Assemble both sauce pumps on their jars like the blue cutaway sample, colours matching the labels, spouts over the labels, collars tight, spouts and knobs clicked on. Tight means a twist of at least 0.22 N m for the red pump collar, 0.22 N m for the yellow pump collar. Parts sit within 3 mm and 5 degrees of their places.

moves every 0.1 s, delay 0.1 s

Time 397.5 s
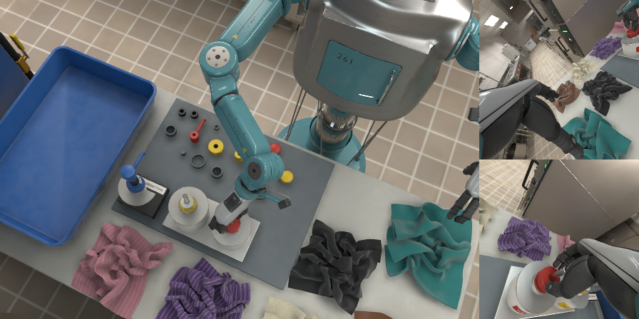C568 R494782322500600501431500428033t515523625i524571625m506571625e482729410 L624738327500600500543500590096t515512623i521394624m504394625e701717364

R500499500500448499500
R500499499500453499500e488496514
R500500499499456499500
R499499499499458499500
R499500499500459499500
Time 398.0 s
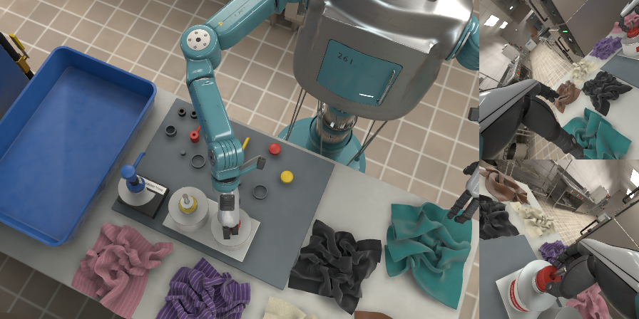C568 R494782322499600501512501401033t515523625i524571625m506571625e476729416 L624738327500600500543500590096t515512623i521394624m504394625e701717364

R499499498500462500500
R500500499500465500500
R500500500500467500500
R500502500500472500500
R500508500499488500500
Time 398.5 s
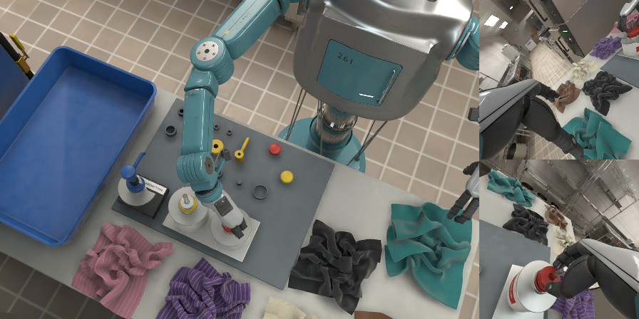C568 R494782322500600501570500428032t515523625i524571625m506571625e488730405 L624738327500600500543500590096t515512623i521394624m504394625e701717364

R500513500500507501500
R498511501500524501500e474506523
R498510501501535501500t500499500
R499509501500541500500
R500509501500542499500
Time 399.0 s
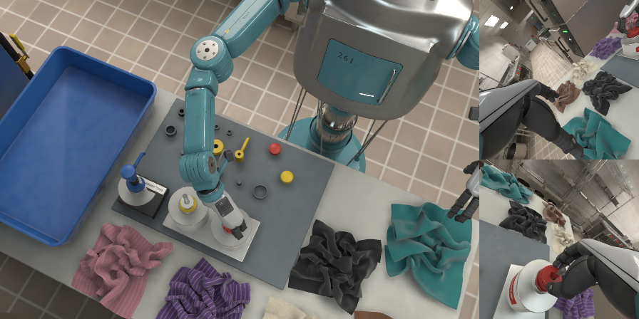C568 R494783322499600501545501411032t514524624i524571626m506571625e479730413 L624738327500600500543500590096t515512623i521394624m504394625e701717364

R500509502499541499500e490501510
R500509501500543499500t502498501e498504503
R499509501500547500500
R500509501500551500500t503498501
R500509501499555501500
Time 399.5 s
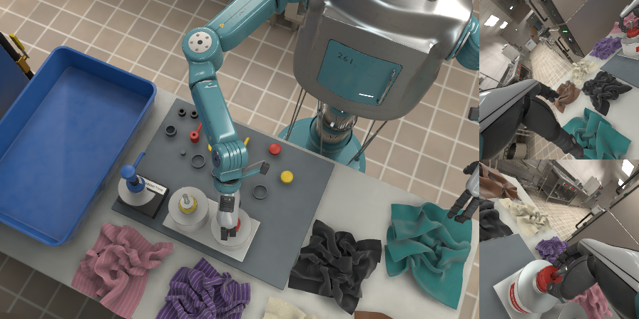C568 R494783322500600501468501405032t514524624i524571625m506571625e479729413 L624738327500600500543500590096t515512623i521394624m504394625e701717364

R500508500499557501500i499499500
R500508500500558501500t503497501e541503467
R500508500500555501500e547502467
R500508500500545502500e546502473
R500508500500536502500
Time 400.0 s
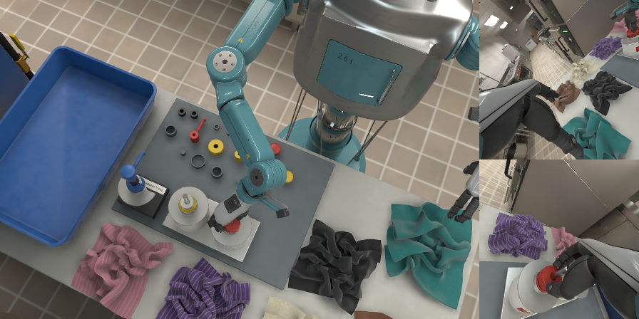C568 R494783322502600500402502480033t514523624i523571626m506571625e499730398 L624738327500600500543500590096t515512623i521394624m504394625e701717363

R500508500500531502500
R501508500500525501500
R501508500500514501500t503497501
Ri501499499
hold
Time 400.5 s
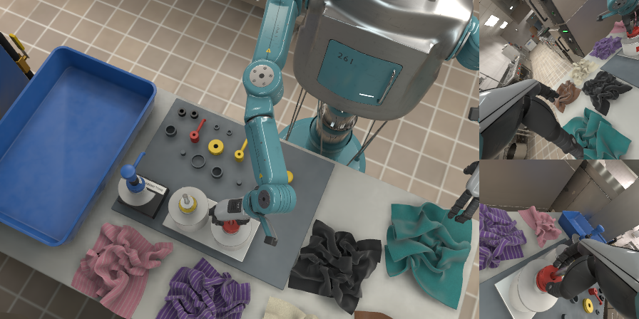C568 R494783322502600500401502515033t515524624i523571626m506571625e514729391 L624738327500600500543500590096t515512623i521394624m504394625e701717364

hold
R500501499500494501500t502494500i500502500m501502500
R500495499500490501500
R499495499500492501500t501493500m501502500
R499496500t499499500m500501500
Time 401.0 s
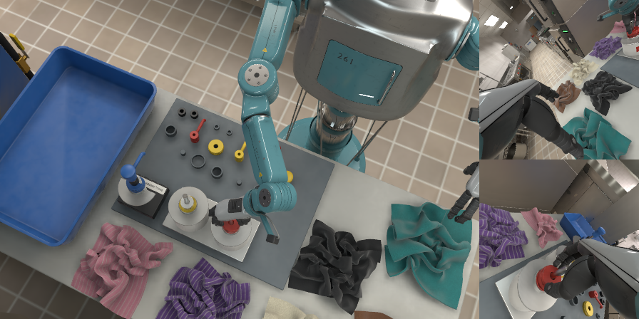C568 R494782322501600501400501506039t517519624i524572625m507573625e509729393 L624738326500600500543500590096t515512623i521394624m504394625e701717364

R501499500499499501500t498502500
Rt498503500m499500500
hold
R499500500
hold
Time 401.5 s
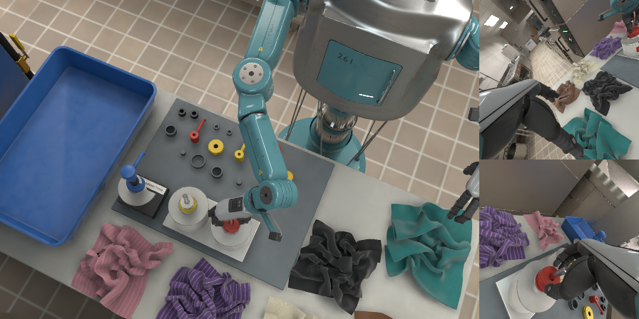C568 R494782322500600500400500505038t515520624i524573625m506573625e508729393 L624738327500600500543500590096t515512623i521394624m504394625e701717364

R500500499500491500500t500501500
R500500499500475500500t500506499i499498500m500497499
R499500501500462500500t500502500i500499501m500498500e453500523
R499500501500453500500t500504499i500499500
R500500501500447499500t500499500
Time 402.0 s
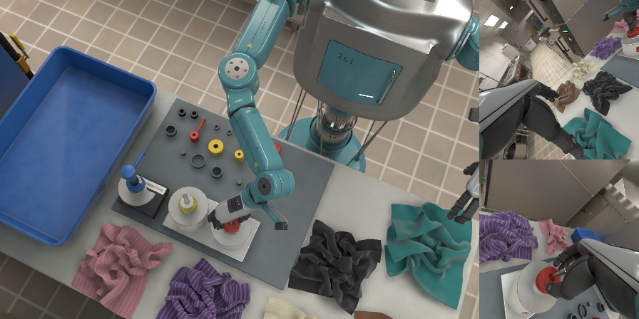C568 R494782322500600500410500457033t515523624i524572625m506571625e492729402 L624738327500600500543500590096t515512623i521394624m504394625e701717364

R501501500501443499500t500502500i500498500m500499500e459499534
R500500500500442499500t500507499i499496500m500496499
R500499500500446499500t500510498i499495499m500495498
R499499500499452499500t500497500i500501500m500501500e485497515
R500499499499455499500
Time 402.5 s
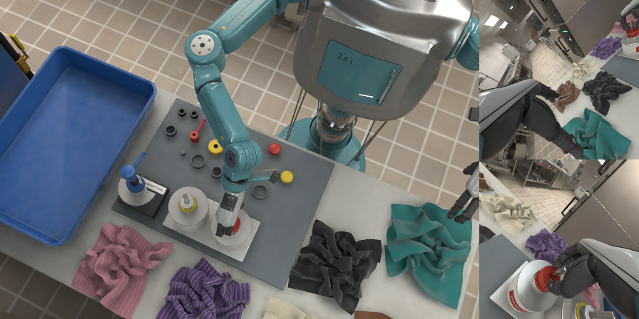C568 R494782322500600501476501403022t516531623i523567625m506567624e477729415 L624738327500600500543500590096t515512623i521394624m504394625e701717364

R499499499499457499500t500493502
R499500499500459500500
R499500499500461500500
R500500500500464500500
R500500500500466500500
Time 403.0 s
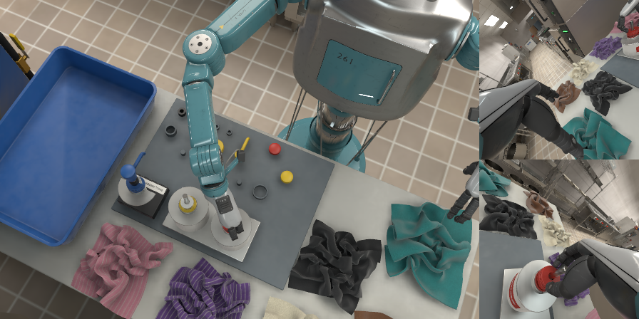C568 R493782322500600501548501412033t515523625i524571625m506571625e481731412 L624738327500600500543500590096t515512623i521394624m504394625e701717364

R500501500500469500500
R501506500
R501512500500501501500
R498512500500520501500e478507520
R497511501501533501500m500502502
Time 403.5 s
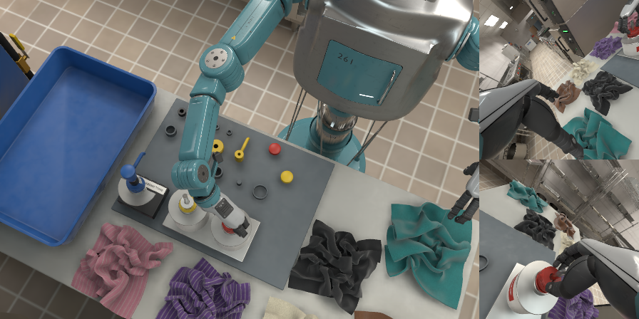C568 R494783321500600500570500429032t515523625i524571625m506569623e485732408 L624738327500600500543500590096t515512623i521394624m504394625e701717364

R497511502501540501500
R498511502501542500500m500502503
R498511503501542499500t499500499
R499511503501542499500m500503503e497503503
R499511502501546500500m500503503
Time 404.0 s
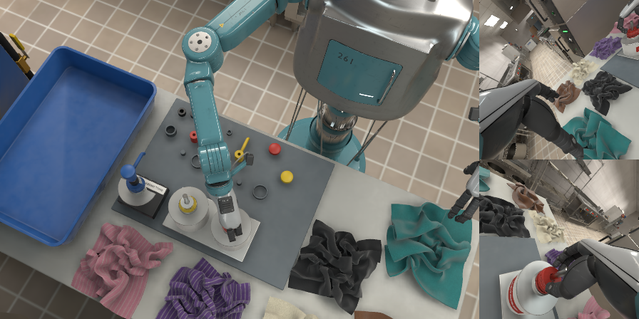C568 R494783321500600499507499400033t515523624i524571625m507570624e476729416 L624738327500600500543500590096t515512623i521394624m504394625e701717364

R499511502502550500500
R499511502502553500500t501502500i500499500m500502502
R499511502501556500500t501506500i500497500m500499501e529503472
R499511502501558500500t501507499m500499500e539503467
R500510502501557500500i500497499e547504466
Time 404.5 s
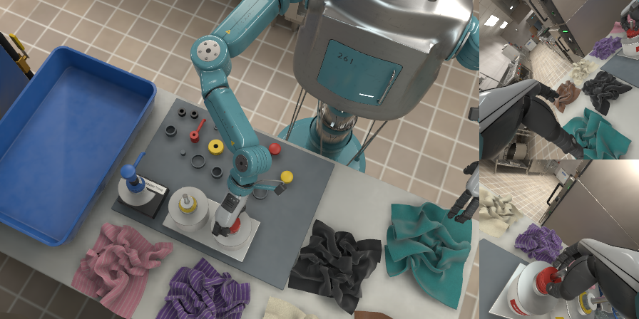C568 R494783321500600499424499435031t515524624i524569625m507570624e488730405 L624738327500600500543500590096t515512623i521394624m504394625e701717363

R500510502501549499500i500499500
R500509501501538500500t501502500i500501500m499499501
R500509501501532500500i500501500
R500509501500528500500t501501500i500501500
R501509501500517500500i500501500m500500502
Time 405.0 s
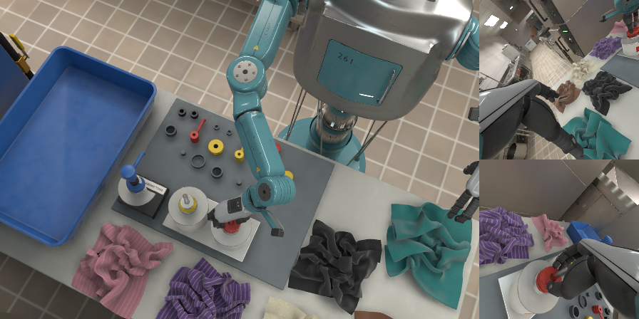C568 R493783322500600500400500505029t515525624i524568625m506570623e511729392 L624738327500600500543500590096t515512623i521394624m504394625e701717363

R501509501500507500500
hold
hold
R500503500500494500500t499500500
R500497500500489500500t499499500i500501500m500501501
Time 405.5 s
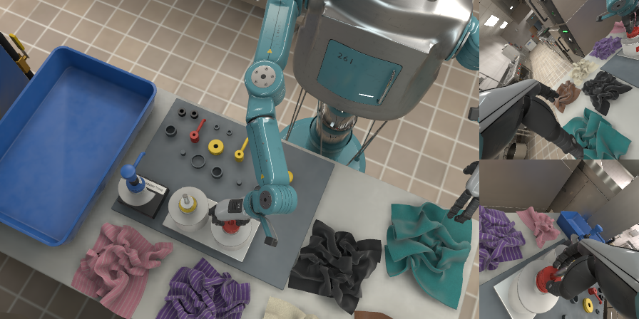C568 R494783322500600500401500514029t516526624i524569625m507570624e513729392 L624738327500600500543500590096t515512623i521394624m504394625e701717364

R500496500t499496500i500503500m500502501
R499497499499497500500t499495501i500504501m500503501
hold
hold
R499500499500483499500t500501500i500498500m500499500
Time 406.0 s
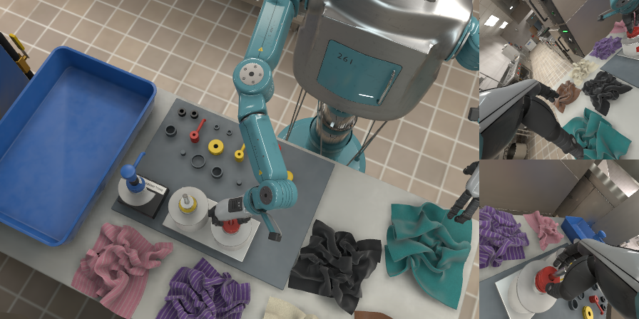C568 R494782322500600500400500505037t515521624i524573626m506573625e508729393 L624738327500600500543500590096t515512623i521394624m504394625e701717364

R499500500500466500500t500502500m500498500e455500521
R499500502500456500500
R500500501500449499500
R501501500500444499500
R500501500500443500500e462498533
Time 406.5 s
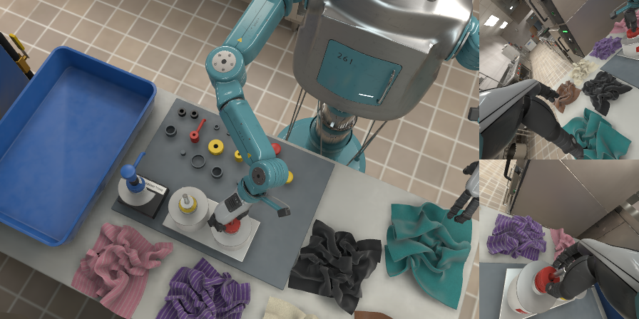C568 R494782322500600500420500440033t515523624i524571626m506571625e485730407 L624738327500600500543500590096t515512623i521394624m504394625e701717364

R500500501500445500500
R500499500500449499500
R500500500500453499500e489498512
R499500499499456499500
R499499499499458499500
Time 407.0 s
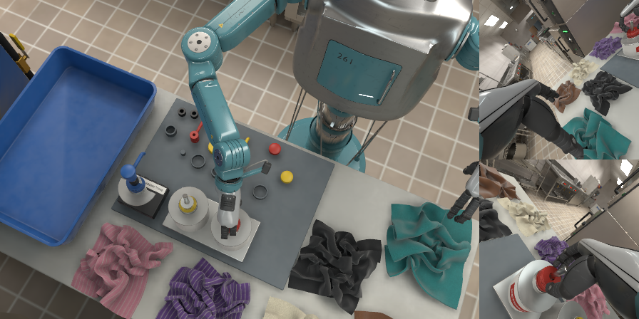C568 R494782322499600501500501400033t515523624i524571626m506571625e476729416 L624738327500600500543500590096t515512623i521394624m504394625e701717364

R499500499500459499500
R500500500500462500500
R500500500500466500500
R500501500500467500500
R501503500500474500500
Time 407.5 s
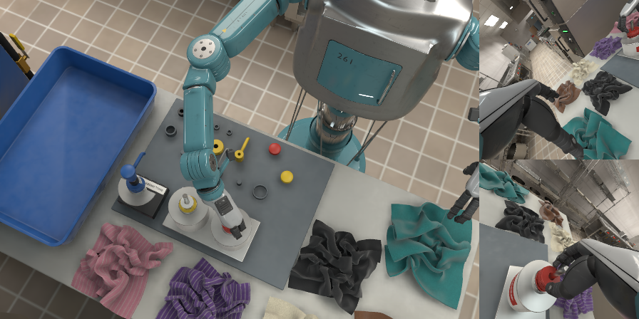C568 R493782322500600501563501422033t515523624i524571626m506571625e485731407 L624738327500600500543500590096t515512623i521394624m504394625e701717364

R501509499500492500500
R499513500500511501500
R497510501500527501500e471505526
R498509502500537501500e468500530
R498509501501541500500t501501500
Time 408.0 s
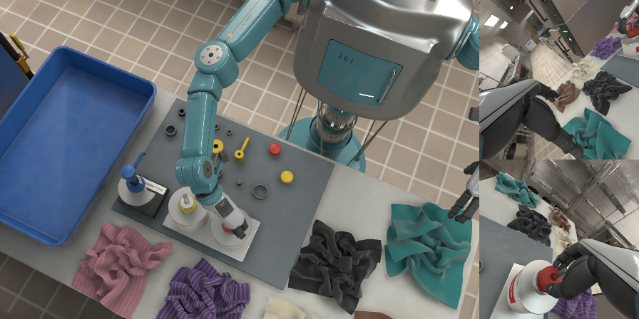C568 R494784322499600500555500417034t514523624i524572626m507572626e480731412 L624738327500600500543500590096t515512623i521394624m504394625e701717364

R499508501500541500500i500498499e484490515
R499508502500540500500e491488508
R499509502500542499500e498492501
R499508502500545499500e505496493
R499508501500547500500t501504500i499497500m500497499
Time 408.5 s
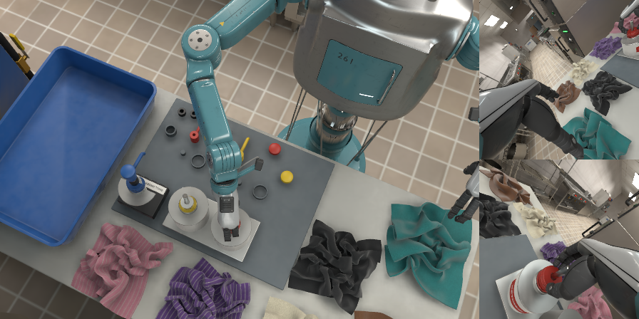C568 R494784322500600501485501401034t514523624i524572625m507572625e477726414 L624738327500600500543500590096t515512623i521394624m504394625e701717364

R499508501500551501500t501506499m500496499
R500508501500556501500
R500508501500558501500e540505468
R500507501500556501500e547504467
R500507501500546501500e545505473
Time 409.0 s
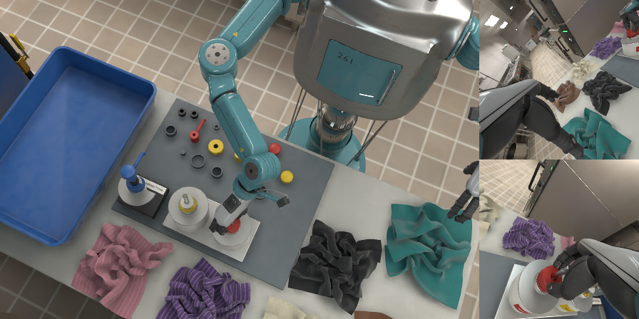C568 R494784322501600500410501456033t514524624i524571625m507571625e494727400 L624738327500600500543500590096t515512623i521394624m504394625e701717363

R500507501500536501500
R500507500500531501500
R500507500500526501500
R501507501500516501500
hold
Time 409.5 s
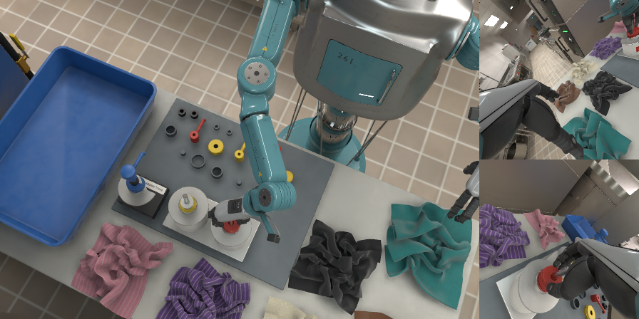C568 R494784322501600500401501513033t514524624i524571625m507571625e514728391 L624738327500600500543500590096t515512623i521394624m504394625e701717363

hold
R500507500
hold
hold
R500500500500494500500t501504499
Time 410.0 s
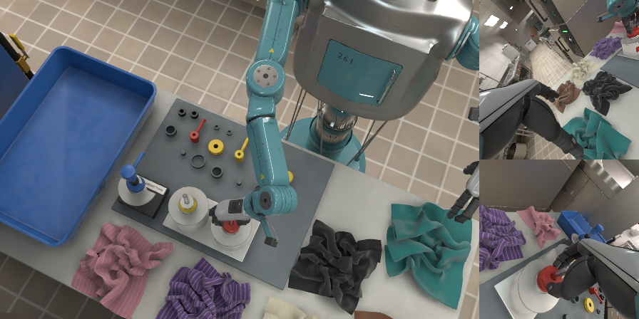C568 R494784322500600500401500515033t514524624i524572626m507572625e515728391 L624738327500600500543500590096t515512623i521394624m504394625e701717364

R500495500500490500500t501502500i500498499m499498499
R499494500500492500500t501498501i500500499m499500500
Rt500495501i500503500m500503500
hold
hold
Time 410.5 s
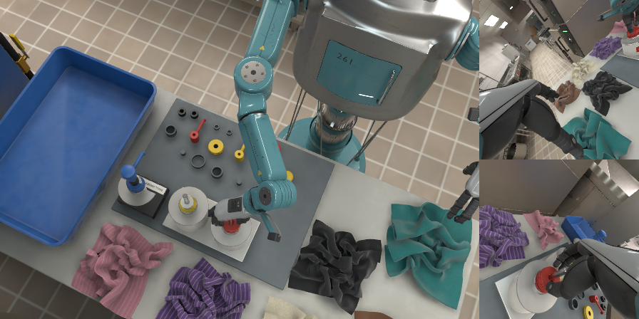C568 R494782322500600500400500505035t515523624i524572625m506572625e508727393 L624738327500600500543500590096t515512623i521394624m504394625e701717364

hold
Rt500499500
hold
hold
hold
R499501500500483500500t500501500
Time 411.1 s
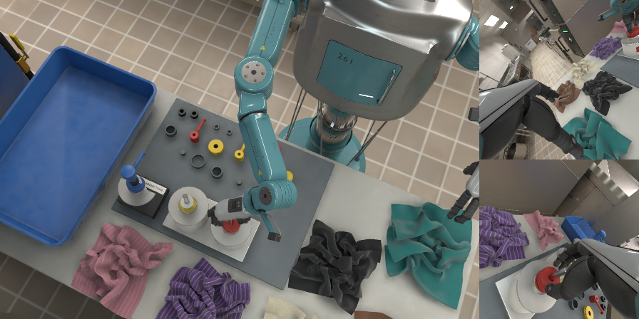C568 R494782322500600500400500505038t515521624i523573625m507573625e508727393 L624738327500600500543500590096t515512623i521394624m504394625e701717364

R499501500500465500500t501506500i500498500m500498500e454497521
R499500501500456500500t500502500
R500500501500452499500t500505500i500498500m500498500
R501500500500449499500t501510498i500494499m500495499e458497531
R501500500500449499500t500499500i500499500m500499500
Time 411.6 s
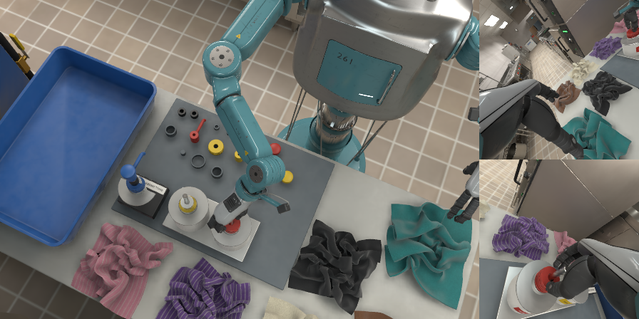C568 R493783322500600501424500435028t515527624i523570625m507570625e485726406 L624738327500600500543500590096t515512623i521394624m504394625e701717364

R500499500500449499500
R500500500500449499500m500502501
R499503499499465500500e488501514
R499511499499490500500
R500512500500517499500
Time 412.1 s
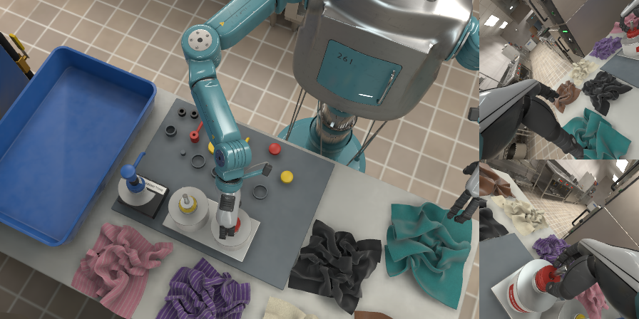C568 R493783322499600500480500402031t515523624i523570625m506569624e477726415 L624738327500600500543500590096t515512623i521394624m504394625e701717364

R501511501501537499500
R500511501501548499500m500503502
R500511501501552499500e530503472
R501510501501552500500m500505503
R501510501501552500500m500505504
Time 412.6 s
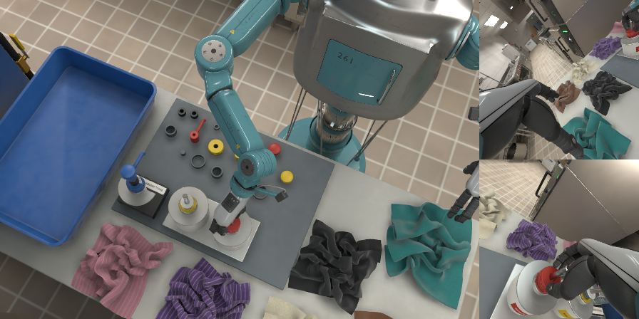C568 R493784322500600499416499446032t513522624i523570625m506568623e488727404 L624738327500600500543500590096t515512623i521394624m504394625e701717363

R501510501501546499500t503500500m500506504
R501510500501538499500
R501510500501532499500t504501501m500507505
R501510500501528499500m500508505
R502510500501517500500t504501501m500509505
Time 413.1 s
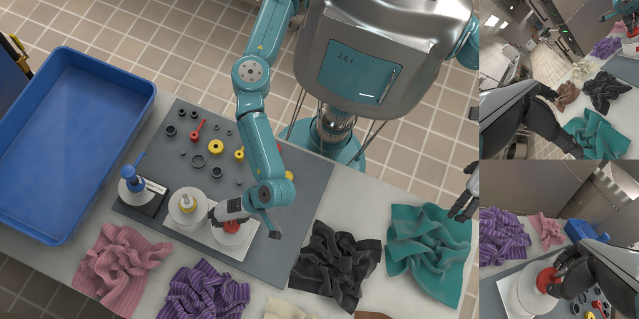C568 R493784322500600500400500509031t514523625i523570625m506568624e511728392 L624738327500600500543500590096t515512623i521394624m504394625e701717363

hold
R500511501500501499500t504500500m500509504
R500511501m501509504
Rm501510504
Rt502499500i500501500
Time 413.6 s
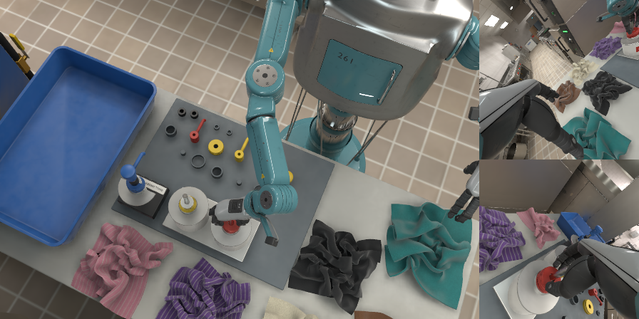C568 R493783322499600500401499514031t516524625i523570625m507569625e514728391 L624738327500600500543500590096t515512623i521394624m504394625e701717364

R500506500500497498500t502496500i500503500m500513504
R500499500500491498500t501496500m500514504
R499498500500491499500t499497500m500514504
R498499500t498499500m500510502
Rt498500500m500495498
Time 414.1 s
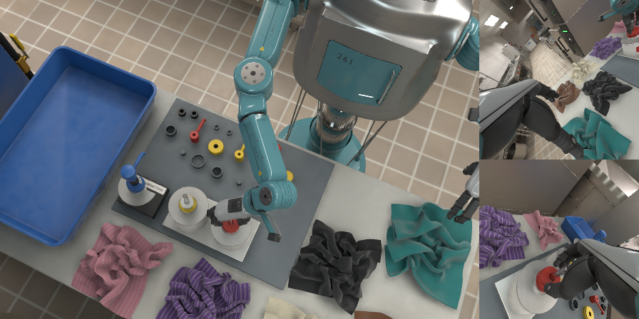C568 R493783322500600500400500505043t517520625i523573625m507583629e508728393 L623738327500600500543500590096t515512623i521394624m504394625e701717363

Rm500490497
Rm500491497
hold
R500500500500495500500t499504500i500497500m500495499
R500500500500480500500t500505499i500499500m500497499e472496511
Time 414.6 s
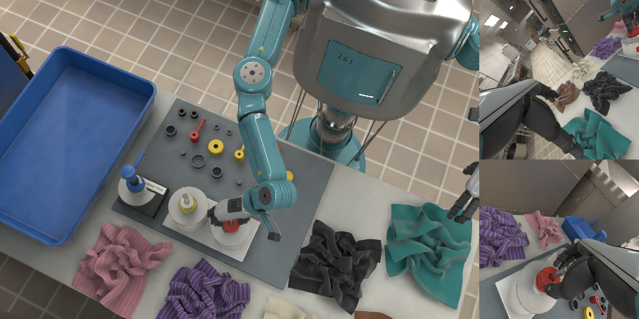C568 R494782322500600500400500502037t515521625i523573625m506573625e506728394 L624738327500600500543500590096t515512623i521394624m504394625e701717364

R500501500500465500500t500501500m500499500
R499501501500456499500t500502500i500499500m500499500
R500501501501451499500t500509498i500495499m500496499
R500500500500449500500t499500500i500501500m500500501e460497530
R501500500500449499500t500498500i500500501m500500501
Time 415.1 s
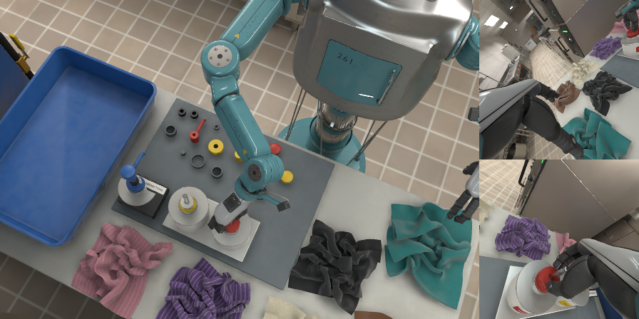C568 R493783322500600501427500432026t515528623i523569625m506569625e485726407 L624738327500600500543500590096t515512623i521394624m504394625e701717364

R500500500500449499500i500501501m500501501
R500500500500449499500
R499500500500452499500e488498514
R499499499499457499500
R499501499499465499500
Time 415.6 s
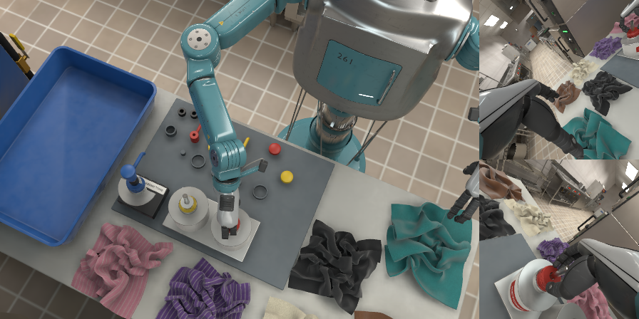C568 R493782322500600501505501400031t515524624i523570626m506570626e476726416 L624738327500600500543500590096t515512623i521394624m504394625e701717364

R500507499499479500500
R500511499
R501515501
R500518502502503500500m500504501
R500521502503510499500m500504502e501502499
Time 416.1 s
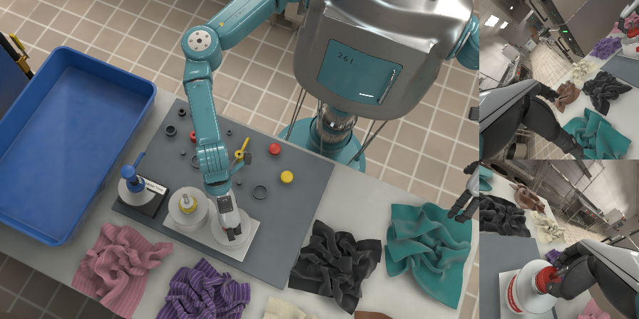C568 R494784321500600498522498403030t515523624i523570626m506567623e476729416 L624738327500600500543500590096t515512623i521394624m504394625e701717364

R500523502503519500500m500505503e501503499
R500523503503529500500i500498500m500504503e502513500
R499523503502538499500t502505500i500496499m500502502
R499523503502544499500t503506500m500501502
R499523503502548499500
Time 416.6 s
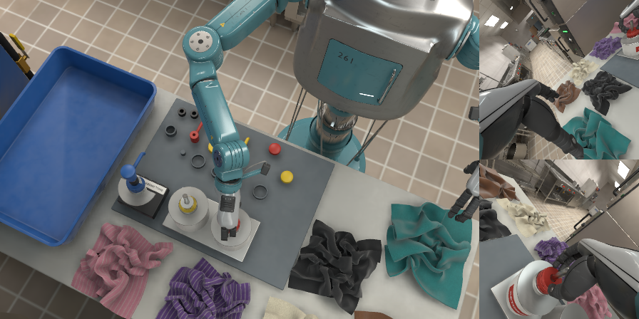C568 R494784321500600499470498405030t509523623i524568625m506568623e478729414 L624738327500600500543500590096t515512623i521394624m504394625e701717364

R499502498500489500500
Rt507507500m500499502
Rt505508499m500499501 L497500499
Ri500497500
hold
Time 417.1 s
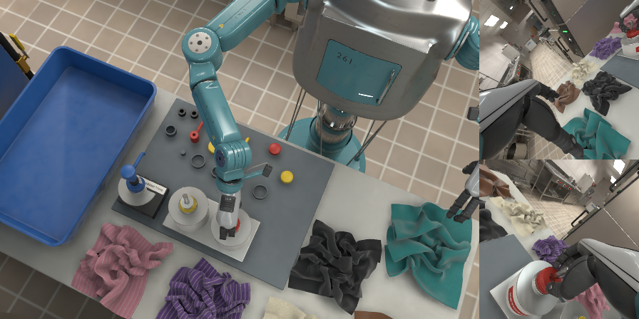C568 R494784321500600499479499402028t514524624i524567625m506566624e477729415 L624738327500600500543500590096t515512623i521394624m504394625e701717364

R499503499
R498502500
R499501500
R499500500500500500500
R499498500500495500500t502505499i499500499m500502501
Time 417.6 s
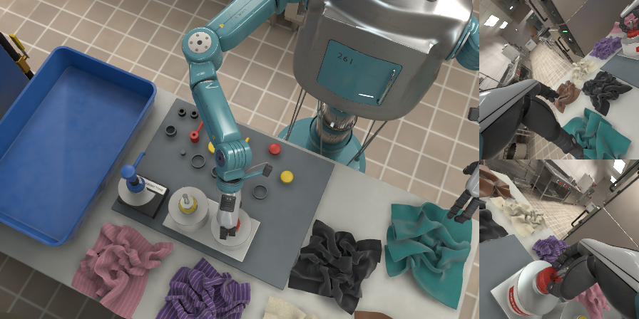C568 R494784321500600499479499402027t514525624i524567625m506566624e477729415 L624738327500600500543500590096t515512623i521394624m504394625e701717364

R498496501499491500500t501500500i499503500m500505501
R498497501499492500500t501496500i500505500m500506501
R500499500t500494501m500505501
Ri500504500
hold
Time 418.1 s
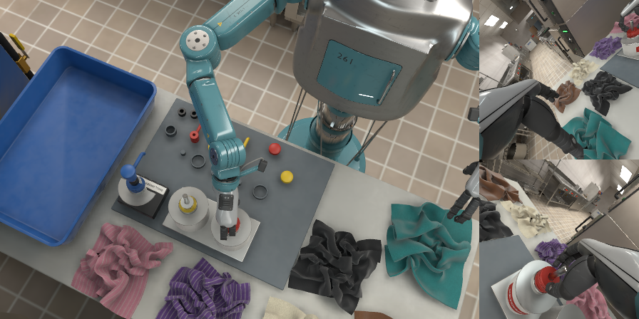C568 R493782322500600498489498401036t515521624i524572625m506573625e476729417 L624738327500600500543500590096t515512623i521394624m504394625e701717364

Ri500501500
hold
hold
R501501501
hold
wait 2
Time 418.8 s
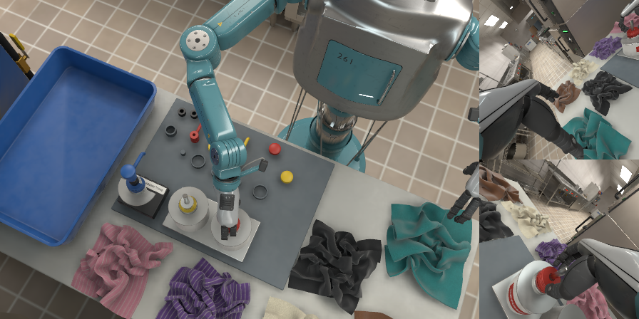C568 R494783322500600498489498401038t515520625i524573625m506573625e476729417 L624738327500600500543500590096t515512623i521394624m504394625e701717364

R500500500500499500500t500502500
R500501500500498500500t501507499i500497500m500497500
R500506500t500503500i500498500m500498500
R500511500t500505499
R500513500t500509498i499495499m500496499
R500517500501501500500t500499500i500499500m500499500
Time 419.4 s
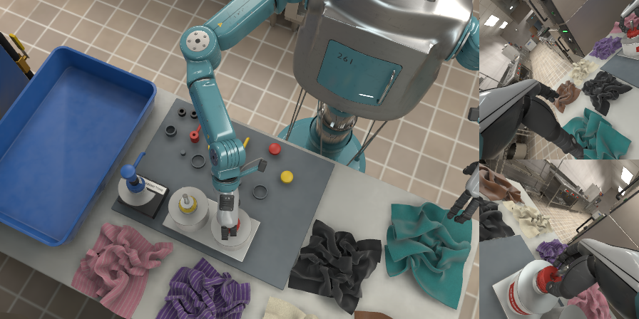C568 R494784322500600498491498400031t515525624i524571625m506571625e476730417 L624738327500600500543500590096t515512623i521394624m504394625e701717364

R499520500501508500500e503504497
R499522500501517500500t501503500i500499500m500498499
R499522500501530500500t502505500m500497499
R499522501501542500500
R498522501501549500500
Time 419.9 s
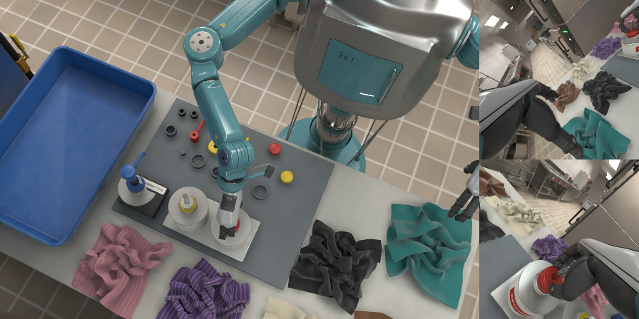C568 R494784321500600498453498412030t508525622i524569625m506571625e480730412 L624738327500600500543500590096t515512623i521394624m504394625e701717364

R497521501501551500500e531510474
R498521501501551501500e539508471
R498521502501547501500
R499521503501531501500
hold
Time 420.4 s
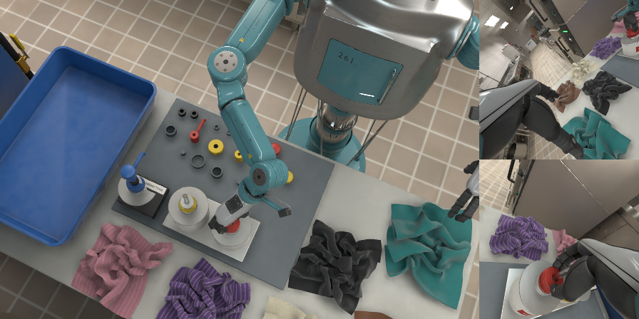C568 R494784321499600499406499467030t507525622i524569625m506571625e496731399 L624738327500600500543500590096t515512623i521394624m504394625e701717364

hold
R498502498500500500500
hold
hold
Rt505505500i500499500
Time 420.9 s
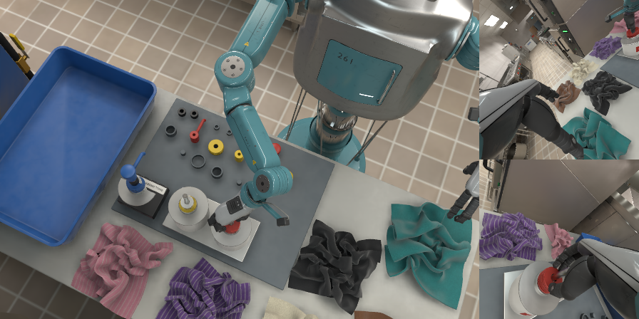C568 R494784321499600499404499471030t510524623i524568625m506569625e497730399 L624738327500600500543500590096t515512623i521394624m504394625e701717363

Rt505506499
R499504499t505507499i500498499m500497499
R499503500t505508499m500496499
R500502500t505509499i500498500
R500502500t505510499m500495499
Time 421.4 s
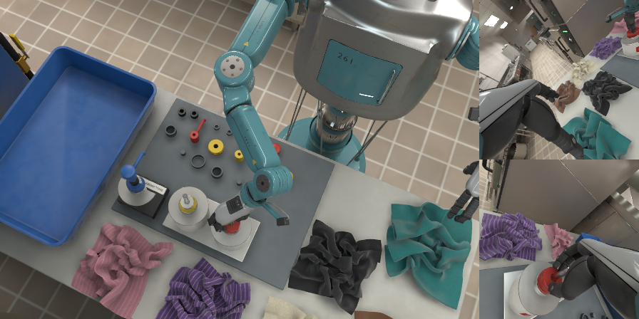C568 R494784321499600499404499471029t511525624i524567625m506570625e496730399 L624738327500600500543500590096t515512623i521394624m504394625e701717364

R500501500500499500500t505509499m500496499
R500499502500494500500t504505499i499500500m500497499
R500497503500490500500t503499500i500503500m500501500
Rt502495500i500505500m500503500
hold
